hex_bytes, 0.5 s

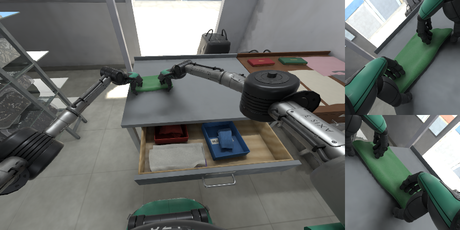R -36 448 589, -9 99 14, -55 -17 82, 49, tips 15 15 124, 21 78 125, 4 78 125, -12 79 122, -28 81 109. L -191 447 559, 5 98 17, -20 18 -96, 48, tips 15 -15 124, 21 -78 125, 4 -78 125, -13 -79 122, -27 -81 109. Base. Head -5 42. Camera 1268, 1 77 64, 100 -1 0

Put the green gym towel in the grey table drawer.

80181C8098008008009EA7FF83F7FF8007A58008007A77FE8007948018017AE80280B7EC80A8008008009F87FE7AA80080085B8018008497FF80085F80180184C800800800800800800
